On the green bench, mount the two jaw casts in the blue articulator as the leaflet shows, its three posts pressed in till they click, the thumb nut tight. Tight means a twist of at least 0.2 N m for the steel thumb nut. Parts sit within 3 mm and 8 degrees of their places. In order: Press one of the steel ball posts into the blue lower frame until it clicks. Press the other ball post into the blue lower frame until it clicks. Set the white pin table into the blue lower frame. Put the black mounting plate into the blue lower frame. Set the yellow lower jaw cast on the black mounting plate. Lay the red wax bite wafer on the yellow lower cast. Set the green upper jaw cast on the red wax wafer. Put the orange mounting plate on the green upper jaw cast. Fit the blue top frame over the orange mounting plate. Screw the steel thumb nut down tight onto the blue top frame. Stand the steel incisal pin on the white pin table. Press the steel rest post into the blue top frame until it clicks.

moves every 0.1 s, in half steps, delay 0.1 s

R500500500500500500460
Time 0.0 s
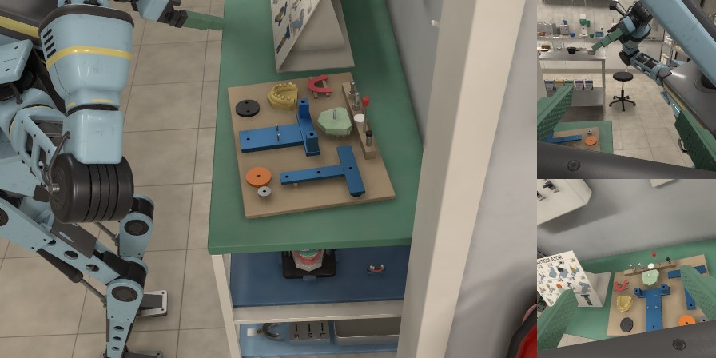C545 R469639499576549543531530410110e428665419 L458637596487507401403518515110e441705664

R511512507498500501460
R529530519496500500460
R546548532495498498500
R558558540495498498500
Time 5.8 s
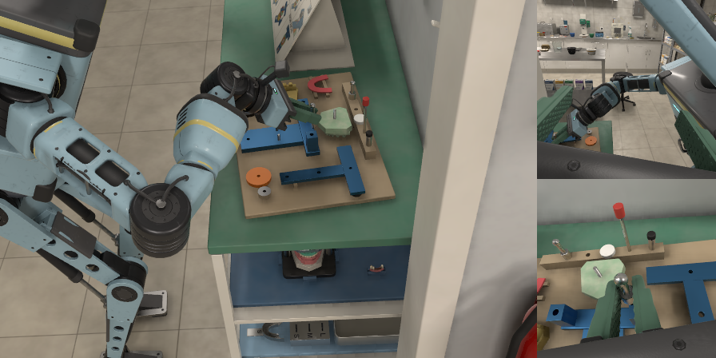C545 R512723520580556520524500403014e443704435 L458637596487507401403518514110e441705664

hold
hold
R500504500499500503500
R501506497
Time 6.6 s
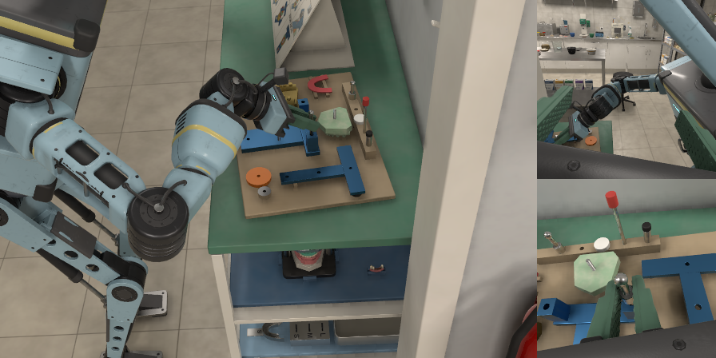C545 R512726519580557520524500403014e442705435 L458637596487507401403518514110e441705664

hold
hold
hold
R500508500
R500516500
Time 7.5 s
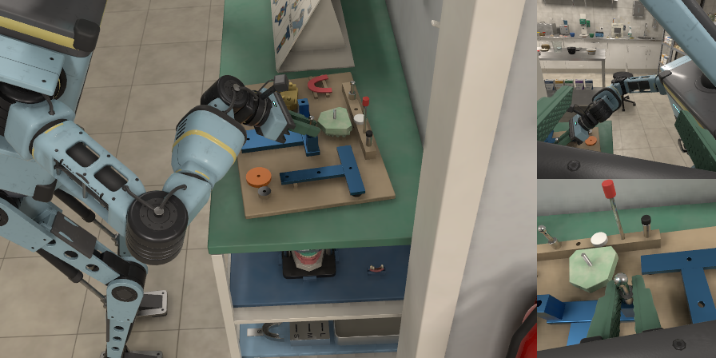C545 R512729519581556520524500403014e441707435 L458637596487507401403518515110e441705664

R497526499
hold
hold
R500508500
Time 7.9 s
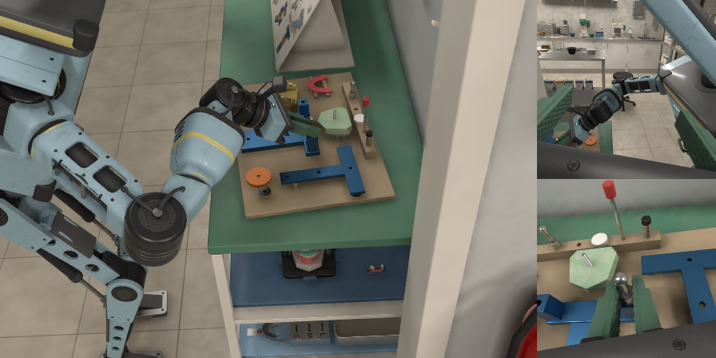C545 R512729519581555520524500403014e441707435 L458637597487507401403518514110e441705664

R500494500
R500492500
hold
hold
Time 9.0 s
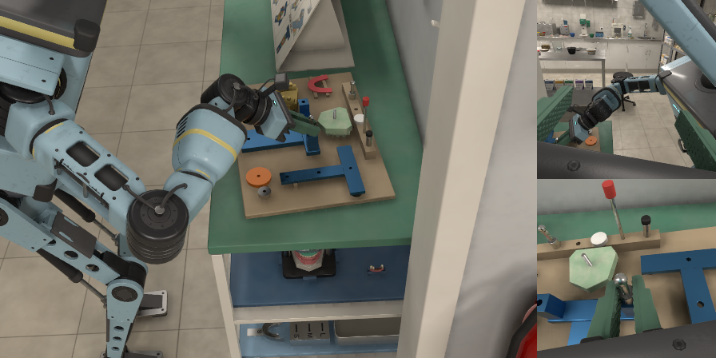C545 R512729519579557520524500403014e442706436 L458637596487507401403518515110e441705664

R498502501500500500511
hold
hold
hold
hold
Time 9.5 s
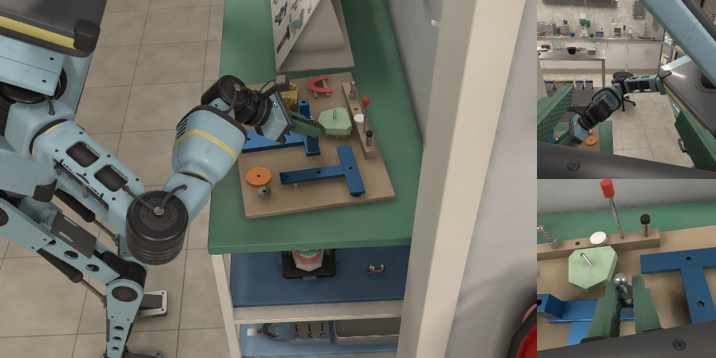C545 R512729519579557520524501403025e442706435 L458637596487507401403518514110e441705664

R500500500
hold
hold
R500490500
R500474500e508480499
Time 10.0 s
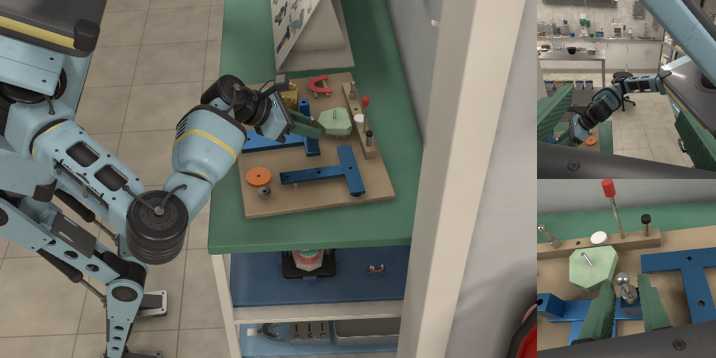C545 R512728519579557520524500403025e442706436 L458637596487507401403518515110e441705664

R501446502
R505426507500502500500
R522428530500510500500
R540446556500518500505
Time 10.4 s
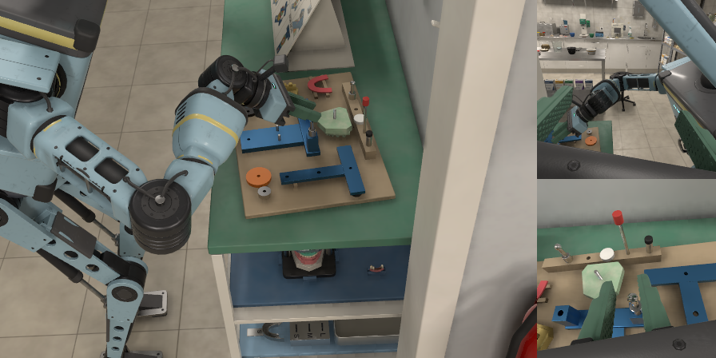C545 R515713524580557516520501402025e447699439 L458637596487507401403518515110e441705664

R553470574499522498500
R558488581499524496500
R558502581500526496500
R556512582501526497500
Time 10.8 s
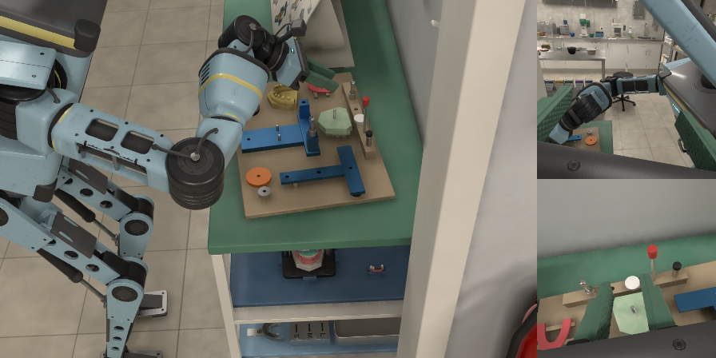C545 R527711541583556502501501400030e460698463 L458637596487507401403518515110e441705664

R555526580499526498500
R551538575499522496500
R537564553500516496500
R519586529501510497500
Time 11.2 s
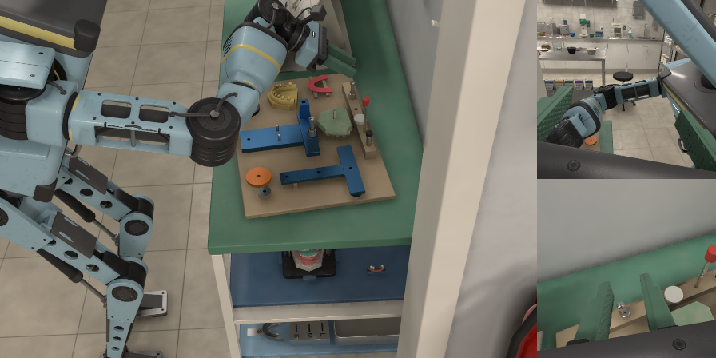C545 R536720554583555490488500401030e463700487 L458637597487507401403518515110e441705664

R509582512
R501564504
R500536500
hold
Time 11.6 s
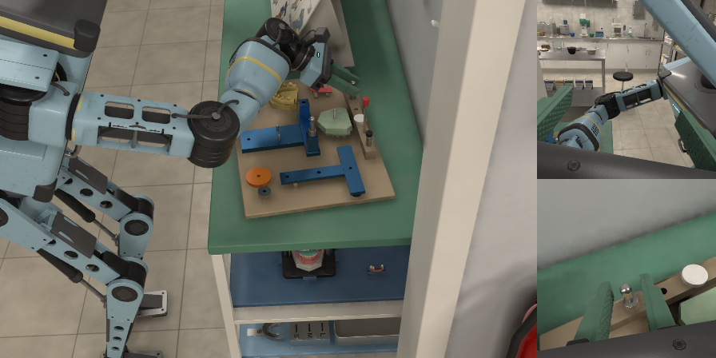C545 R537733556583555488486501401030e461706490 L458637596487507401403518515110e441705664

hold
hold
R498506501
R498512501
R500516500
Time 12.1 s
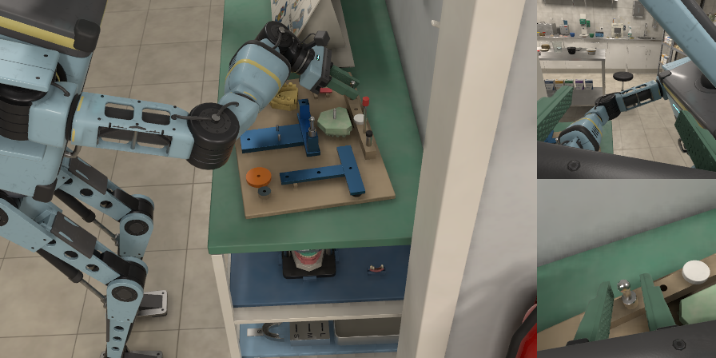C545 R537734556583555489486501401030e461707490 L458637596487507401403518514110e441705664

R500514500
R500510500
hold
hold
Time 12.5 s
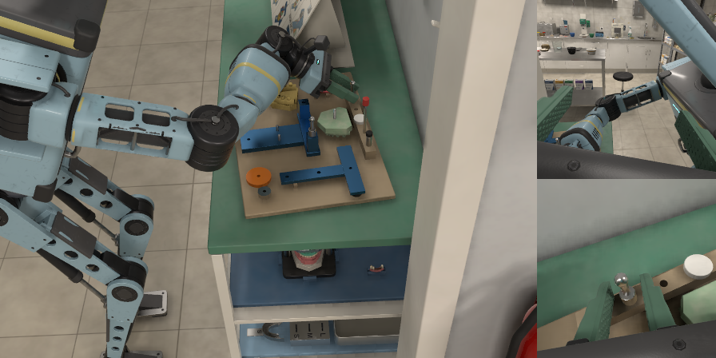C545 R537736556583555489486501401030e460708490 L458637596487507401403518515110e441705664

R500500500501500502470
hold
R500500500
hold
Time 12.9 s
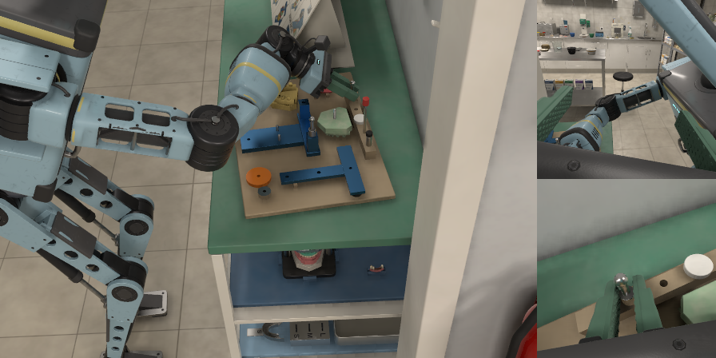C545 R537736556582556489486501401014e460707490 L458637596487507401403518515110e441705664

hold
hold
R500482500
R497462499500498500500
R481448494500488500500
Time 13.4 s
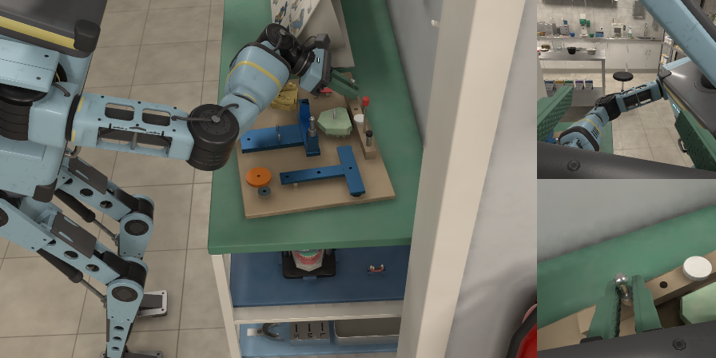C545 R537733556582556489487501401015e461706489 L458637596487507401403518514110e441705664

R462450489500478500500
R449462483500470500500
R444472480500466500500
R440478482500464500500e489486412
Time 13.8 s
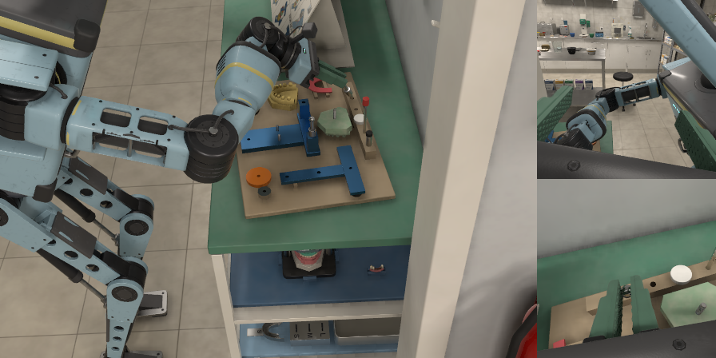C545 R525723552583555509510501401010e461704474 L458637596487507401403518514110e441705664

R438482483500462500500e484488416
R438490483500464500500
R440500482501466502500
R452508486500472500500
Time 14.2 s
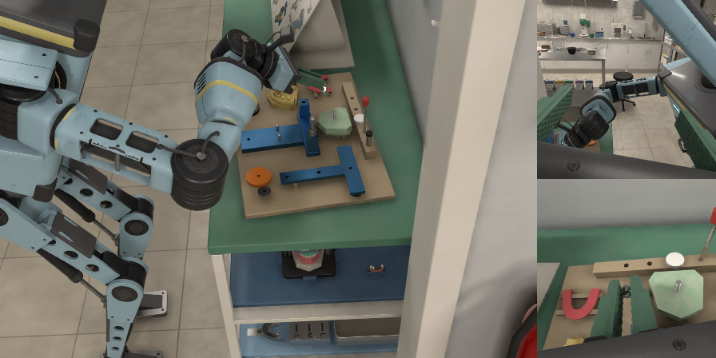C545 R512721548578555530536501407010e456702457 L458637596487507401403518514110e441705664

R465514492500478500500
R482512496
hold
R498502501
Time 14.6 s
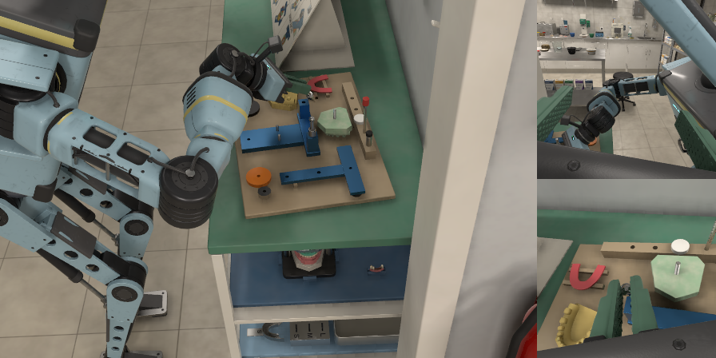C545 R509723547576555535542501409010e454703451 L458637596487507401403518514110e441705664

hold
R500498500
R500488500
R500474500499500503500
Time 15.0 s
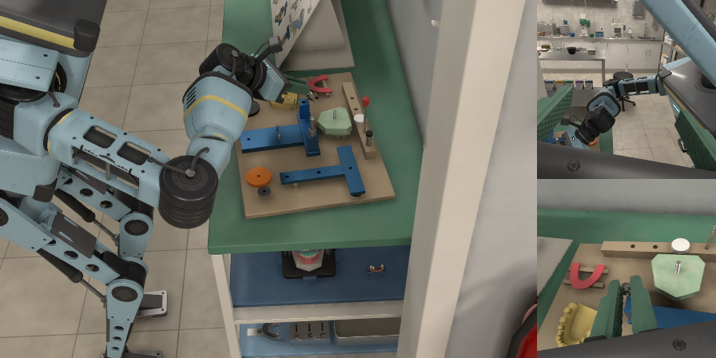C545 R509722547576555535542501409010e454703452 L458637596487507401403518515110e441705664

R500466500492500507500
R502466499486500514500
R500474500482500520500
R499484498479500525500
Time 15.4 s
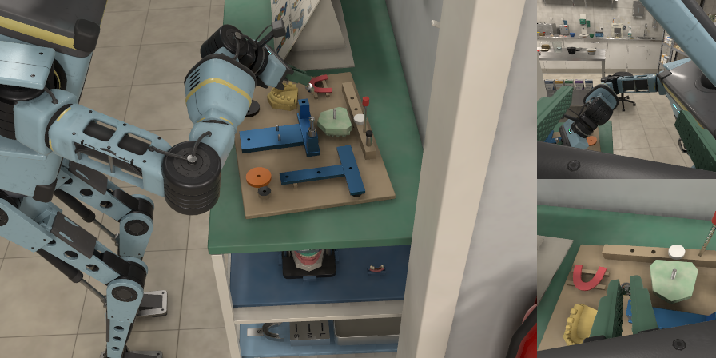C545 R509716547568567529542496410010e457695455 L458637596487507401403518515110e441705664

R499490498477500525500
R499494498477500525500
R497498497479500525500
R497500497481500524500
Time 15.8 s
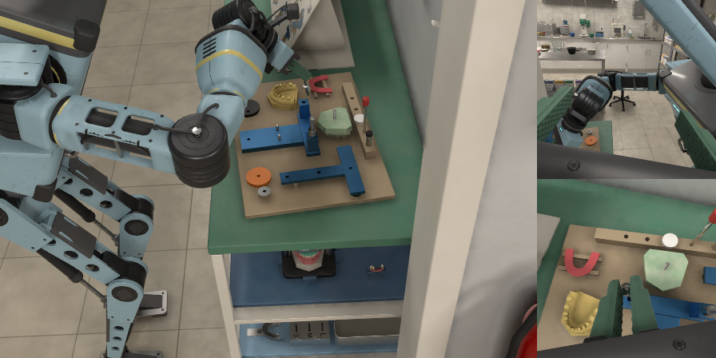C545 R508715547554583517544489411010e461687462 L458637596487507401403518515110e441705664

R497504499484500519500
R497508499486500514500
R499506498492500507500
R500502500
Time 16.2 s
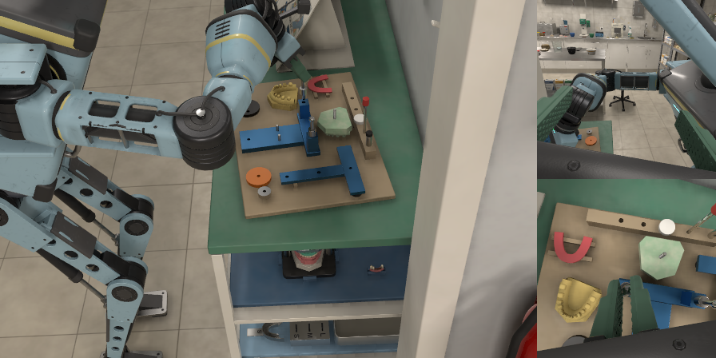C545 R508716547546588510545486412010e463684467 L458637597487507401403518515110e441705664

hold
hold
R500504500499500503500
R500508500498500505500
R500508500
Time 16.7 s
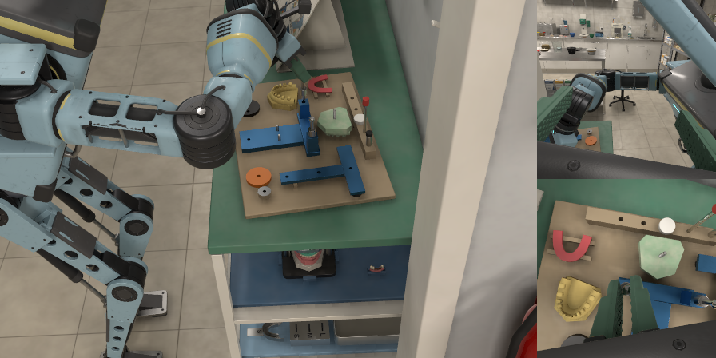C545 R508716547545589509546486412010e463684468 L458637596487507401403518515110e441705664

R500506500
R500506500
R502506499
R502508499
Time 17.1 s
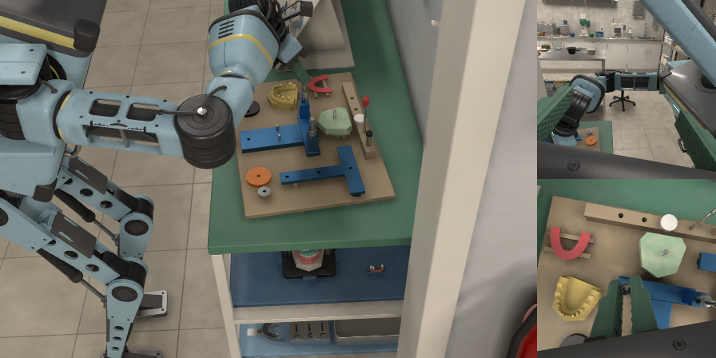C545 R508718547544589509546486412010e463685468 L458637596487507401403518515110e441705664

R500508500
hold
hold
hold
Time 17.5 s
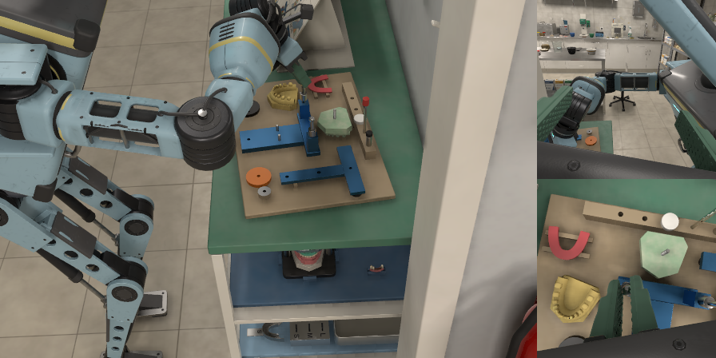C545 R508719547544589509546486412010e463686468 L458637596487507401403518515110e441705664

R500506500
R500512500
R499512498
R500508500
R500504500
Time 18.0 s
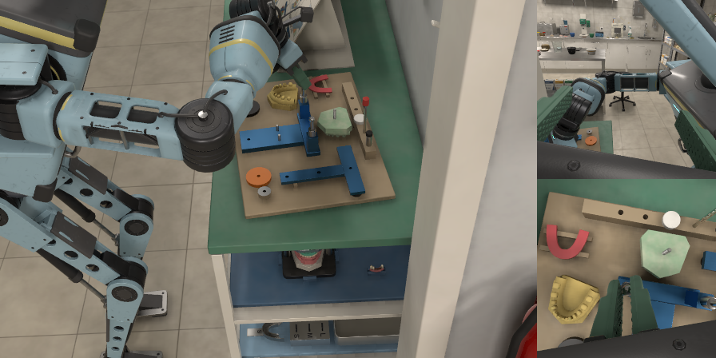C545 R508721547544589509546486412010e463687467 L458637596487507401403518514110e441705664

hold
hold
R500504500500500500520
hold
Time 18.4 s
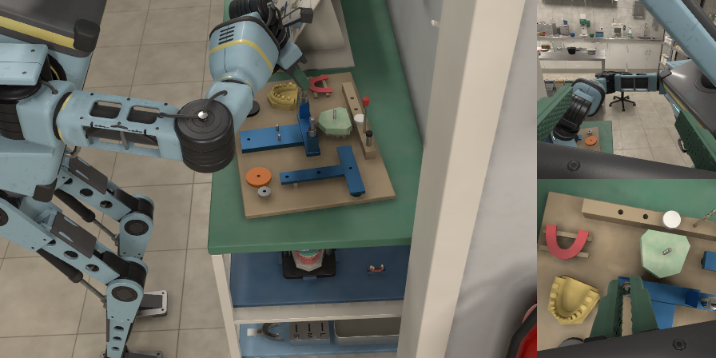C545 R508722547545589509546486412019e463687468 L458637596487507401403518515110e441705664

hold
hold
hold
hold
R500480500506500493500
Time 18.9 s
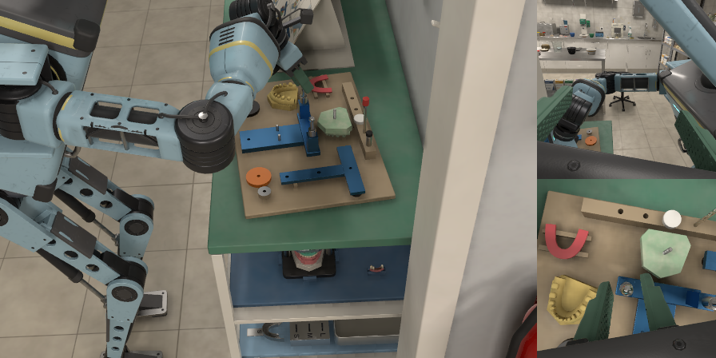C545 R508722547545589509546486412030e463687468 L458637596487507401403518514110e441705664

R503464501512500487500
R504472500518500480500
R503494501521500477500
R503508501523500475500
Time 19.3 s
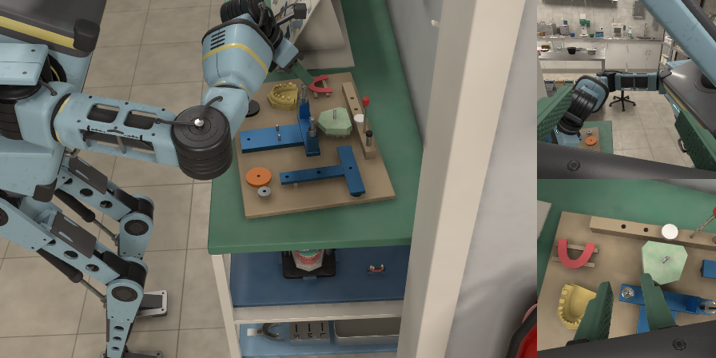C545 R508717547556581519544491411030e461689461 L458637596487507401403518514110e441705664

R503514501522500473500
R503522501523500475500
R502528499523500476500
R500534500518500480500
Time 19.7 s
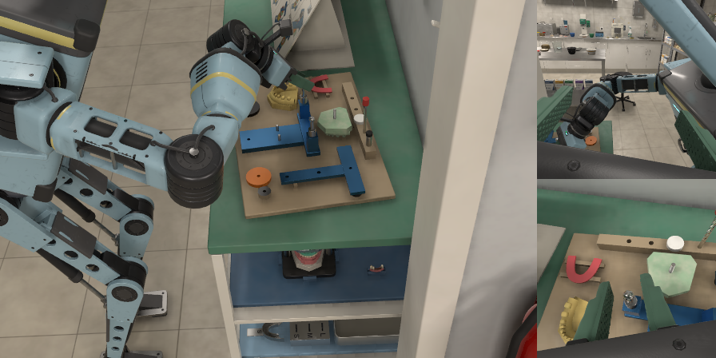C545 R509721547570564532543498410030e456698454 L458637596487507401403518514110e441705664

R498534501512500485500
R501522502
hold
R500500500
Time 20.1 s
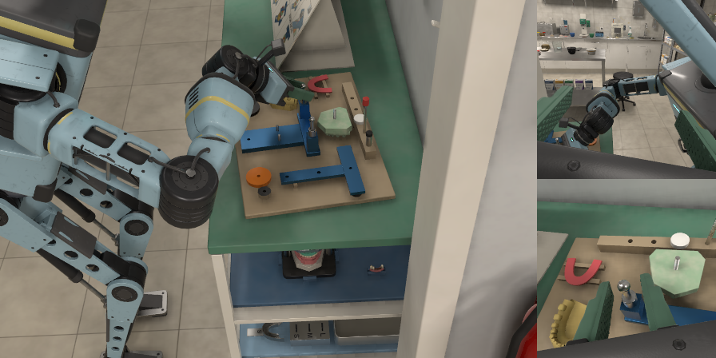C545 R509726547574558535542500409030e454703452 L458637596487507401403518514110e441705664

hold
hold
R500504500502500499500
R498510501
R498512501
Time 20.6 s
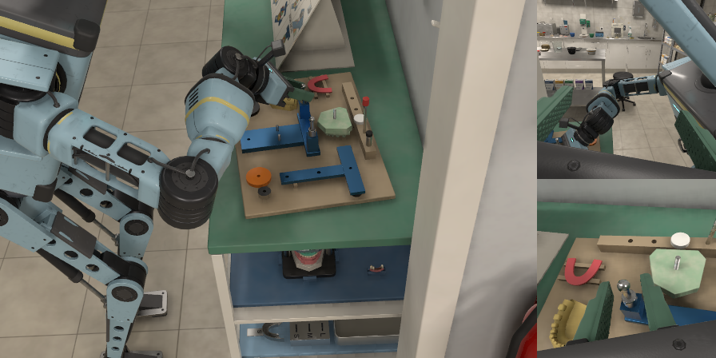C545 R509727547574557535542501409030e453704451 L458637596487507401403518514110e441705664

R500510500
hold
R500504500
R500502500500500500470
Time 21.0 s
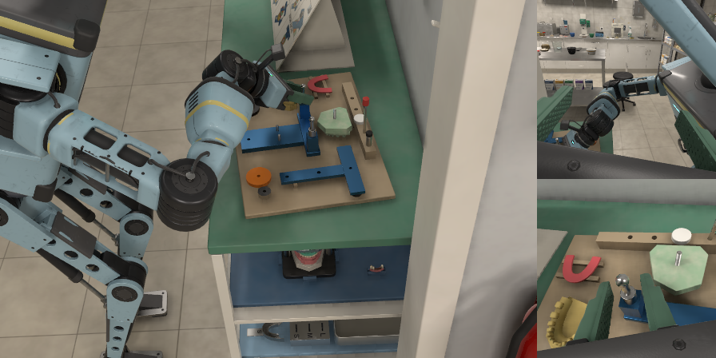C545 R509728547574557535542500409030e453705451 L458637596487507401403518515110e441705664

hold
hold
hold
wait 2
R500508500
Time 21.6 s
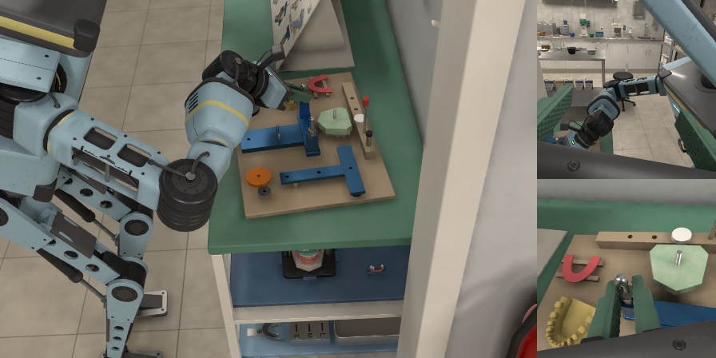C545 R509729547574557535542500409014e453705451 L458637596487507401403518515110e441705664

R500516500
R499524498
R499528498
R500530500
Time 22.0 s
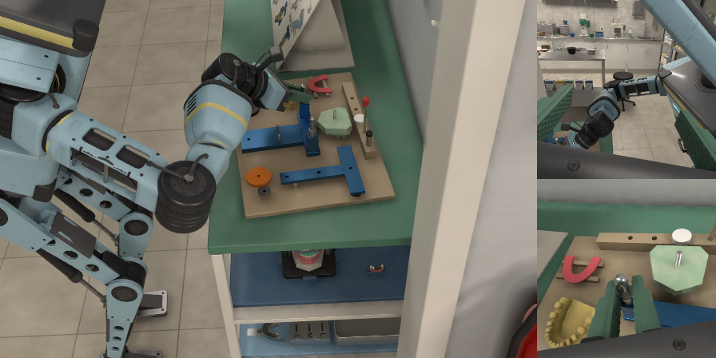C545 R509729547576555536543500410014e452706451 L458637596487507401403518515110e441705664

R500528500
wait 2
R500510500
R500496500
R500492500
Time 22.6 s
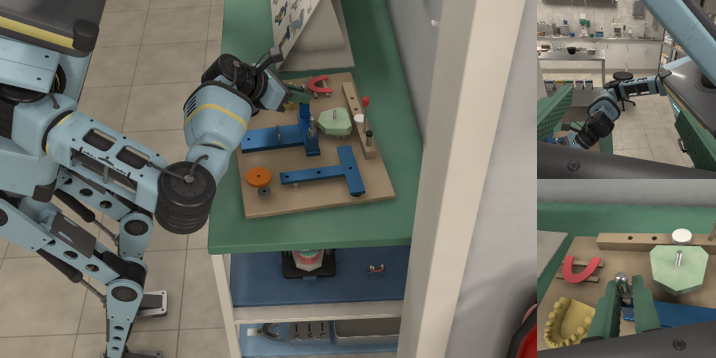C545 R509729547575556535542500409014e453705451 L458638596487507401403518514110e441705664

R500494500
hold
hold
hold
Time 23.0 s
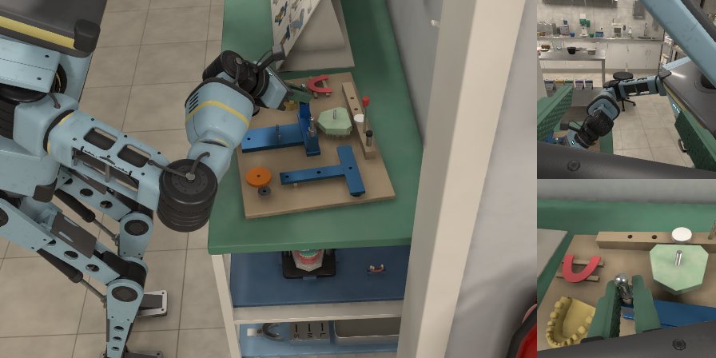C545 R509728547574557535543501409014e453705451 L458637596487507401403518515110e441705664

R500502500
R500506500
hold
R499502498500500500511
hold
